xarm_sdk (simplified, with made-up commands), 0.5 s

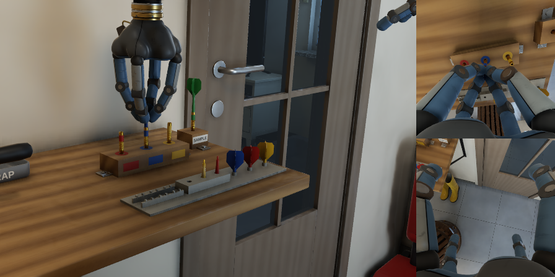R 591 -310 250, 56 31 -77, -5 -91 -40, 195, tips 0 -110 179, 109 0 179, 0 109 179, -109 0 179. L 740 233 108, 0 0 -100, 81 -59 0, 3, tips 0 10 180, 12 0 180, 0 -13 181, -11 0 181. Base. Camera -262 566 363, 87 -41 -28, -41 -91 4
right.set_servo_cartesian([591.3, -309.6, 249.9, -152.3, -29.5, -17.9])
right.set_gripper_position(850)
right.move_thumb(0.0, -109.6, 178.9)
right.move_index(109.4, 0.0, 179.0)
right.move_middle(0.0, 109.4, 179.0)
right.move_ring(-109.4, 0.0, 179.0)
left.set_servo_cartesian([740.3, 233.4, 108.1, -180.0, 0.2, 53.9])
left.set_gripper_position(11)
left.move_thumb(0.0, 9.6, 180.4)
left.move_index(12.4, -0.2, 180.2)
left.move_middle(0.3, -12.5, 180.7)
left.move_ring(-10.5, -0.5, 180.8)
base.move(0.0, 0.0, 0.0)

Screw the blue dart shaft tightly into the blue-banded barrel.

right.set_servo_cartesian([591.4, -309.4, 249.9, -152.3, -29.6, -17.8])
left.set_servo_cartesian([739.7, 233.9, 103.9, -179.9, 0.2, 52.4])
left.set_gripper_position(0)
left.move_thumb(0.0, -7.2, 169.6)
left.move_index(-10.3, -0.2, 165.1)
left.move_middle(0.3, 10.7, 164.7)
left.move_ring(12.9, -0.5, 165.2)
base.move(0.0, 0.1, 0.0)
